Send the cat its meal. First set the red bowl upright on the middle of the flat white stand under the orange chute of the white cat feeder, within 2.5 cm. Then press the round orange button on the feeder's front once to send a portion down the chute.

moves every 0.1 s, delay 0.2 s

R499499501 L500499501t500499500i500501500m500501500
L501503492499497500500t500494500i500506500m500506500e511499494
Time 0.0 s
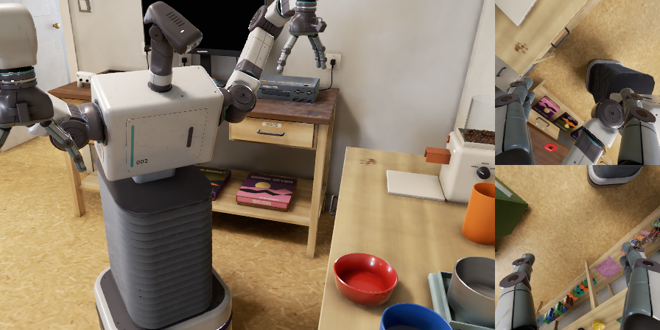C525 R407581414500600500587500549126t500425646i512574647m488574647e333542470 L539561557500600500413500451126t500575645i512426647m488426647e516542640

L503511478497493501500t500488500i500512500m500512500e525501488
L506518465496490502500t500488500i500512500m500512500e539503481
R501499501 L507522456495488503500t500490500i500511500m500511500e542503476
L507523452494486503500t500493500i500511500m500511500e531496474
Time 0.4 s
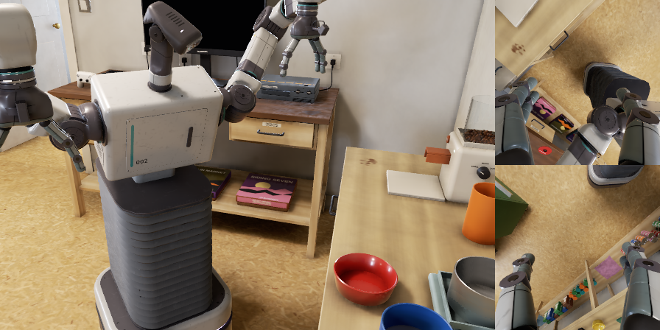C525 R407581414500600500587500549126t500425646i512574647m488574647e333542470 L541565549499600497417498444110t500564646i512437647m488437647e525542637

L507523453494486502500t500495500i500511500m500511500e525495474
L506522454493486502500t500495500i500511500m500511500e523494473
L506523453493486502500t500494500i500511500m500511500e520493472
L507523452493486502500t500493500i500511500m500511500e521495469
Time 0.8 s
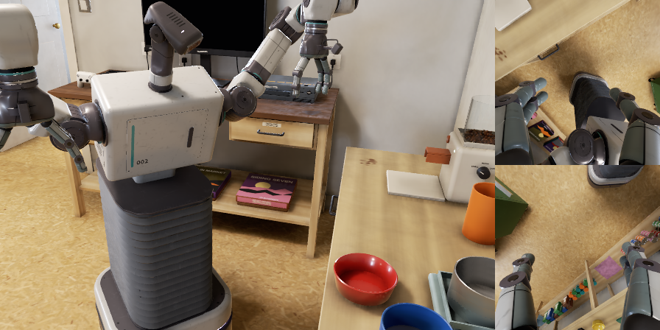C525 R407581414500600500587500549126t500425646i512574647m488574647e333542470 L544576528496599489430490429090t500557646i512450647m488450647e536541626

L507523452493486502500t500492500i500511500m500512500e517494467
L508524451493486503500t500491500i500512500m500512500e514492466
L507523453493486502500t500491500i500512500m500512500e516495465
L506523453493486502500t500491500i500512500m500512500e515496463
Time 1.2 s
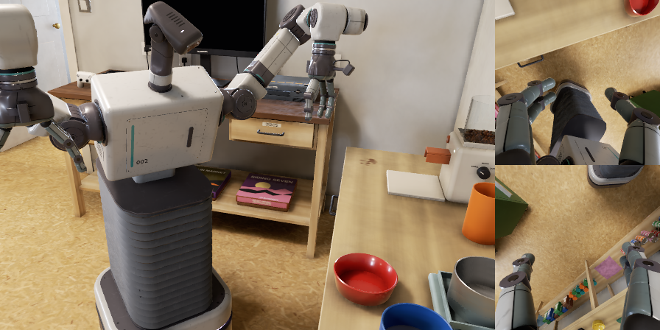C525 R407581414500600500587500549126t500425646i512574647m488574647e333542470 L547586508496598480446481418068t500548646i512462647m488463647e543538614

L507523452493485502500t500491500i500506500m500506500e515499461
L507523451494485502500t500489500i500506500m500506500e515501459
L507523450493486502500t500488500e517505458
L507523451493486502500t500495500i500502500m500502500e514504458
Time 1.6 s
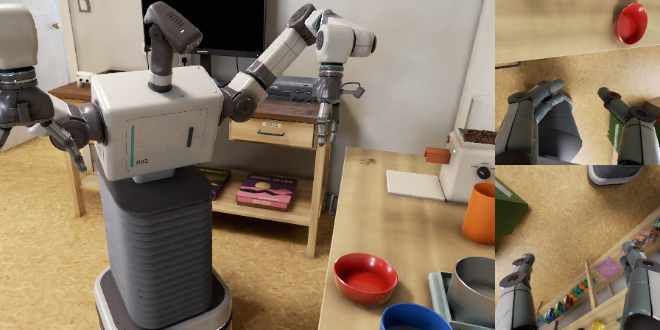C525 R407581415500600500587500549126t500425646i512574647m488574647e333543470 L550596488498596472465473410047t500537646i512473647m488473647e549538599

L507523452493486502500t500492498i500507498m500507498e514508457
L507523452493486502500t500496500i500501500m500501500e514512457
L507524451493486502500t500494498i500504499m500504499e514516455
L507524452493486502500t500489497i500507498m500506498e513519456
